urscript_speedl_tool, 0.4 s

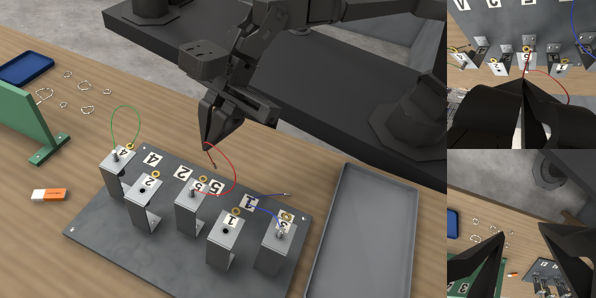R -221 357 789, 2 99 -16, 99 1 17, 46. L -3 365 317, -37 82 -44, 72 -5 -69, 0. Camera 1408, 5 76 65, 100 -6 0

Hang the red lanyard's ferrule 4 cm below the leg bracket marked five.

speedl(in_tool([0.000, 0.000, 0.000, 0.00, 0.00, 0.00]), a=5) # right
rq_move(78) # right
speedl(in_tool([0.002, -0.001, 0.020, 0.01, -0.07, -0.02]), a=5) # left
rq_move(255) # left
